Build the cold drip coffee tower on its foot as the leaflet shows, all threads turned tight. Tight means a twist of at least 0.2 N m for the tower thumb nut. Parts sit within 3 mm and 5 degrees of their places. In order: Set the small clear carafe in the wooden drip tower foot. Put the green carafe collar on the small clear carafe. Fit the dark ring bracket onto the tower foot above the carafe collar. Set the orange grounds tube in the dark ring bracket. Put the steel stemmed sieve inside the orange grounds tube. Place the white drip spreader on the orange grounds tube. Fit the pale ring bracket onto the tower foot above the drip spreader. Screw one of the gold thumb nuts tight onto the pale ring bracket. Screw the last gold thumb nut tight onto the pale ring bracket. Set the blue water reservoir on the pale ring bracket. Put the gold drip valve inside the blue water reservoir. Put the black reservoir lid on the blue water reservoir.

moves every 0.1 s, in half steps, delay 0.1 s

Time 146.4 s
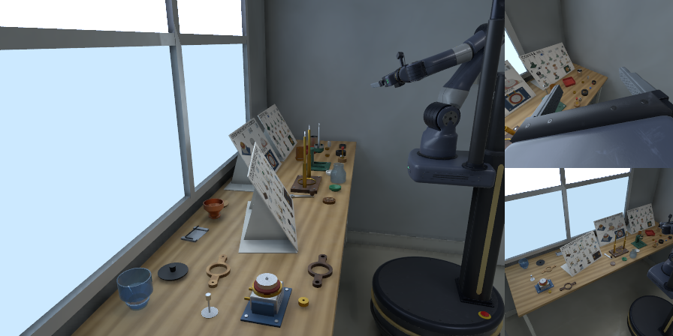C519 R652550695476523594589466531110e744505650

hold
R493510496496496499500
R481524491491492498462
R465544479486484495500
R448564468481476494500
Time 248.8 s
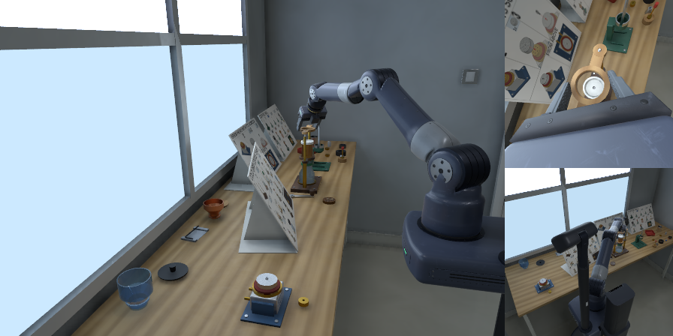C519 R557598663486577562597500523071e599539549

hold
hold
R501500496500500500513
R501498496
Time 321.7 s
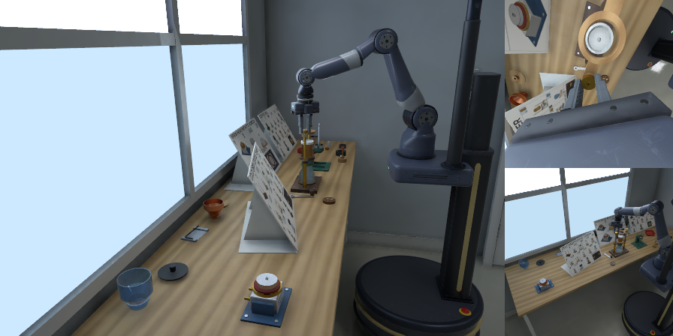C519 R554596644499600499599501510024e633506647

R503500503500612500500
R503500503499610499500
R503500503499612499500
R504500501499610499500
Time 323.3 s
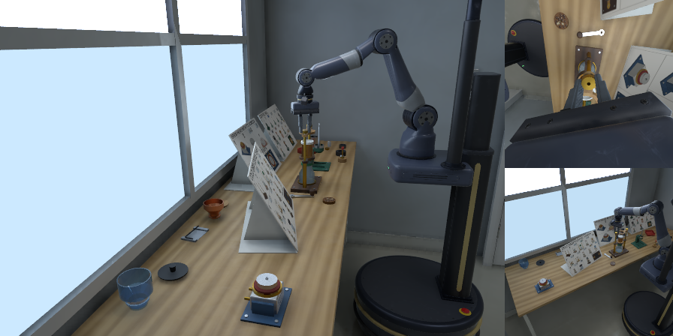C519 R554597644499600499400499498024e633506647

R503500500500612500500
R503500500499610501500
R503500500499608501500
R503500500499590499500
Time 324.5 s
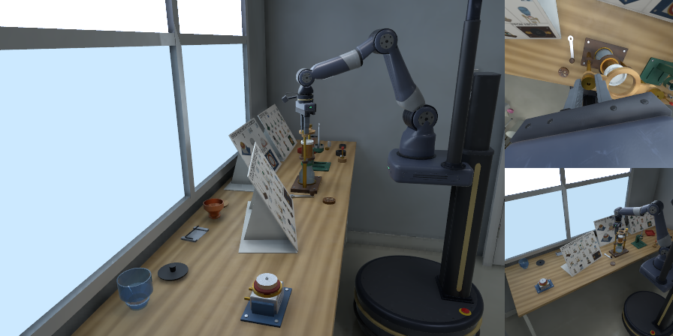C519 R554597644500600499477500597034e633506647

hold
R503498500499486501500
R503498500499462501500
R503498503500434500500
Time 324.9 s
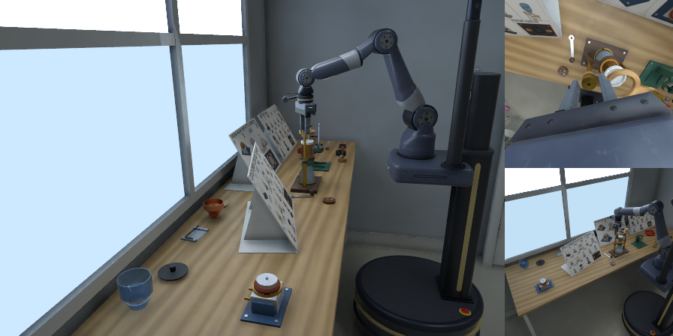C519 R555597643499600499464501593037e633506647

R501500501500410500500
R501500501500394500500
R501498501500390500500
R501498501500390500500
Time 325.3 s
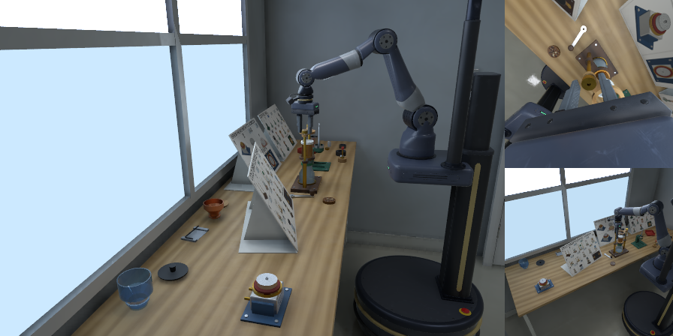C519 R554597644500600499416500554037e633506647

R503498500500388500500
R503498500499390501500
R501498501499390501500
R503498503501388501500
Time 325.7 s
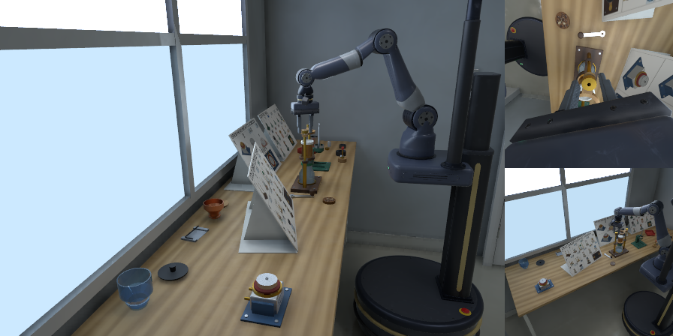C519 R554597644500600499407499463037e633506647

R503500503501390501500
R503500500500390500500
R501500501500390500500
R501498501500388500500
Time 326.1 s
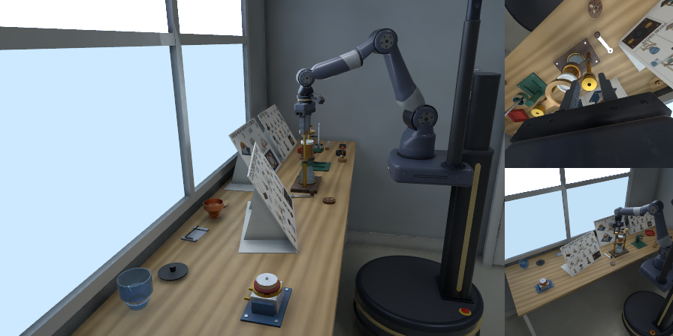C519 R555597644499600499464499407037e633506647

R501498501500388500500
R501498501500388500500
R503498500500388500500
R503498500500392500500
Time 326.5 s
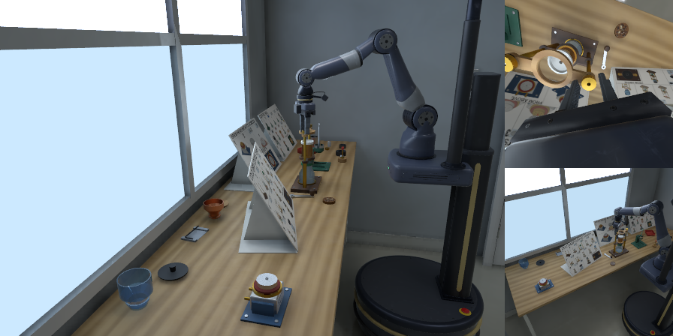C519 R554597644500600499536499407037e633506647

R501498501500390500500
R501500501500388503500
R503500503500390503500
R503498503500390500500
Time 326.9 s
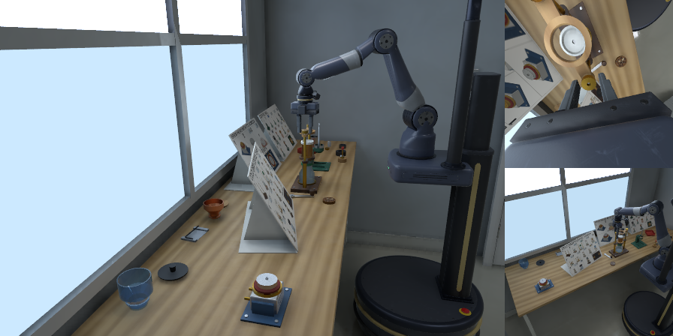C519 R555597644499600499596501474037e633506647

R501498501500390500500
R501498501500388500500
R503498500501388501500
R503500500501390501500
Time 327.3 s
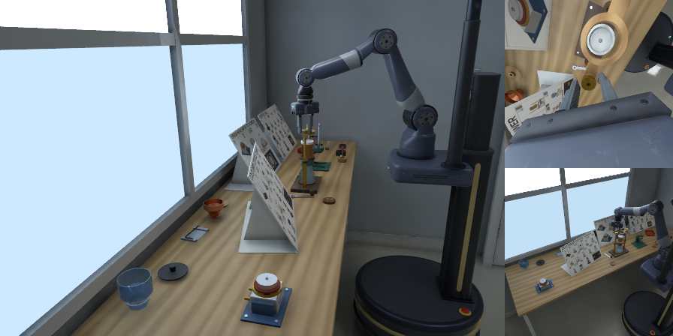C519 R555597644500600499584501554037e633506647

R501498501500390500500
R501498501500400500500
R501498501499420501500
R503498500499446501500
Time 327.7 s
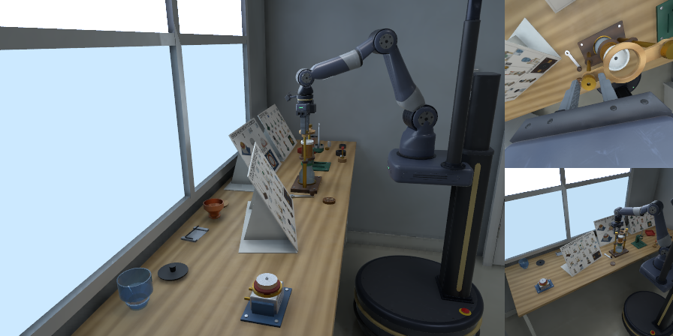C519 R554597644500600499533501594037e633506647

R503500503500476500500
R501500501
hold
R503498500500500500463
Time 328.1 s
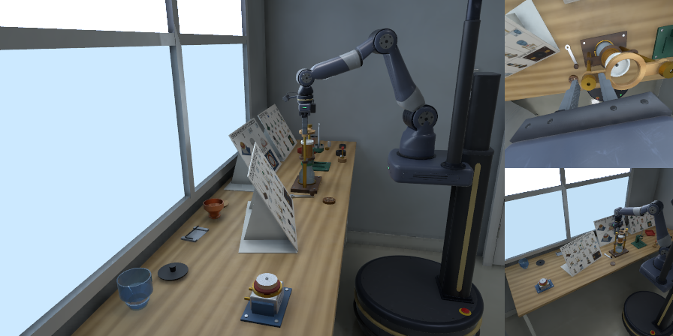C519 R554597644500600499517501599037e633506647

hold
hold
hold
hold
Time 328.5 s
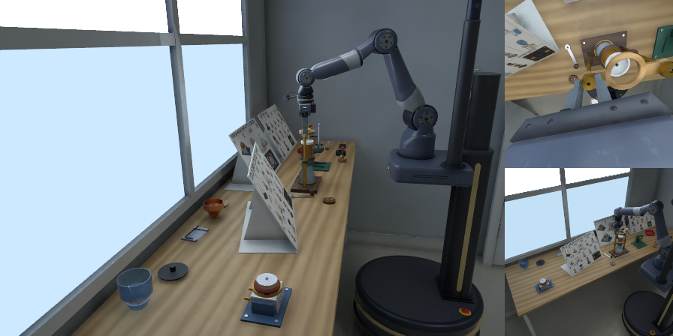C519 R555597644500600499517501599025e633506647

hold
R501498501500514500500
R501498501500538500500
R501498501500568500500
R501498501500592500500
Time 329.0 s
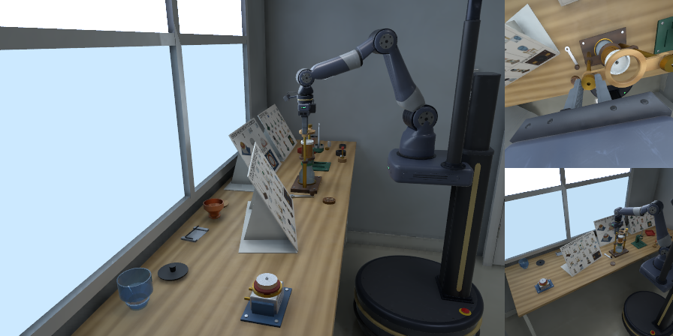C519 R555597644500600499530501596025e633506647

R501498501500606500500
R501498501500612500500
R501498501500610500500
R503498503500610500500
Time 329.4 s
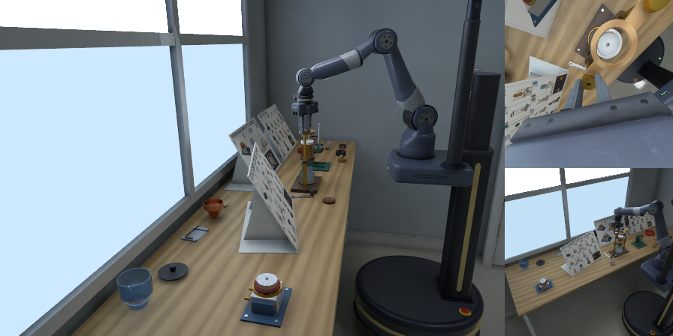C519 R554597643500600499592501540025e633506647

R503498503500610500500
R503498503500610500500
R503498503500612500500
R503498503500612500500
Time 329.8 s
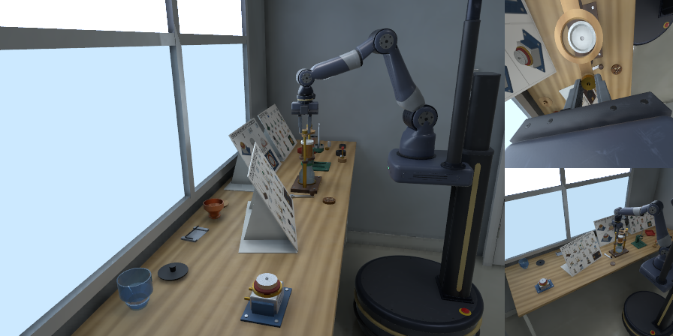C519 R554597643499600499591500459025e633506647

R503500503500610500500
R504500501499610499500
R504500501499610499500
R504500501500612500500
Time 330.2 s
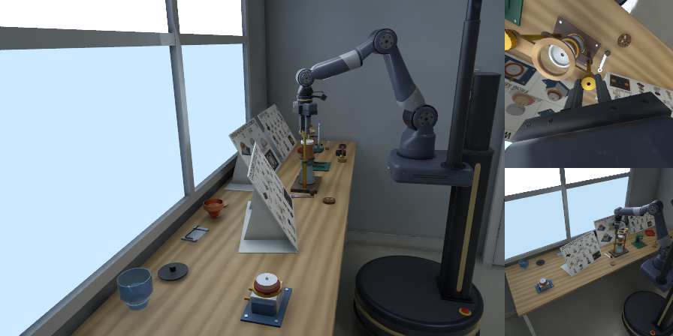C519 R554597644499600499532500405025e633506647

R504500501500612500500
R504500501499610499500
R504500501497610500500
R504500501499610501500
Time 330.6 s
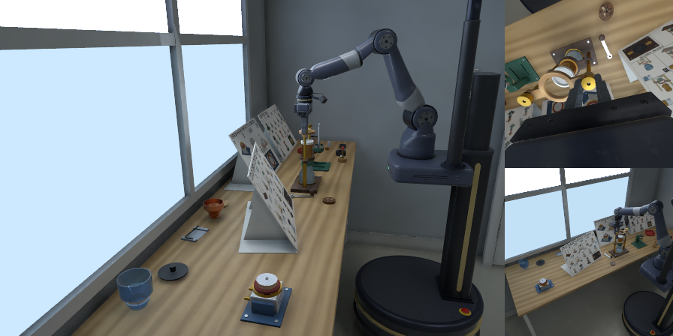C519 R554597644500600499451499413025e633506647

R504500501500612500500
R503500500499612499500
R503500500499610499500
R503500500500612500500
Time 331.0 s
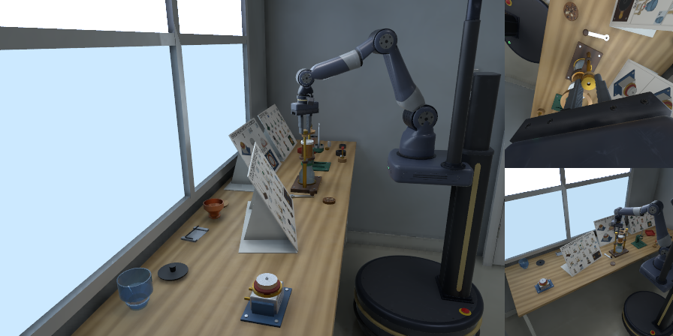C519 R554597644500600499405499468025e633506647

R503500500500612500500
R503500500500610500500
R503500500500610500500
R503500500500612500500
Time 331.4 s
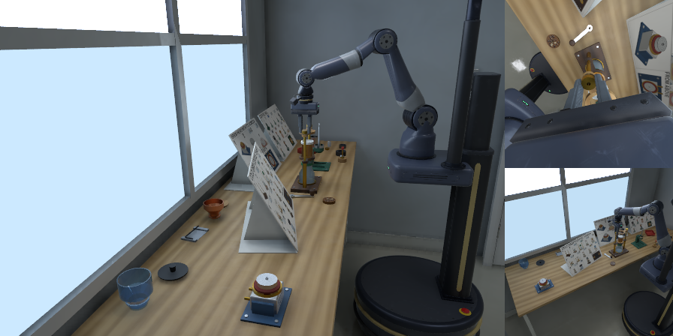C519 R555597644499600499413500549025e633506647

R503500500500600500500
R503500500500580500500
R501500501500552500500
R501500501500524500500
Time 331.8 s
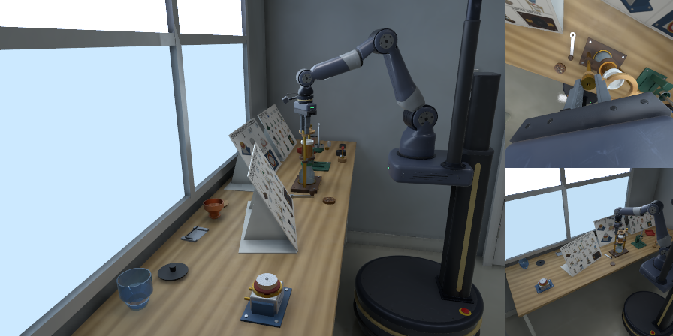C519 R555597644499600499472500596025e633506647

hold
hold
R501500501500500500513
hold
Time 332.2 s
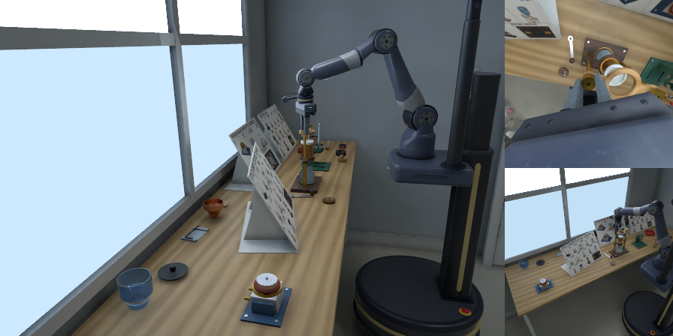C519 R555597644500600499477500597025e633506647

hold
hold
R503498500499496501500
R503498500499474501500
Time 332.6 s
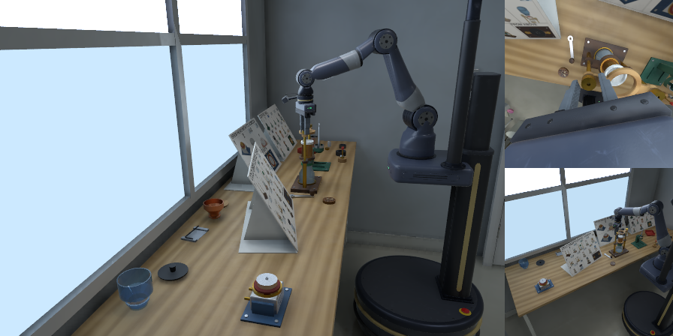C519 R555597644500600499477500597038e633506647

R501498501500448500500
R501498501500420500500
R501498501500398500500
R503498503500392500500
